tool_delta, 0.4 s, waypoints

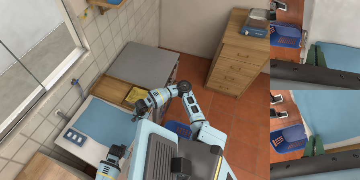R -66 1158 524, -8 100 -6, -90 -5 44, 6. L -183 1156 296, 6 97 24, -89 -5 44, 4. Base. Camera 2023, -8 82 57, 100 10 0

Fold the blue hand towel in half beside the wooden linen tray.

R500502500500500500501 L500503499500500500501
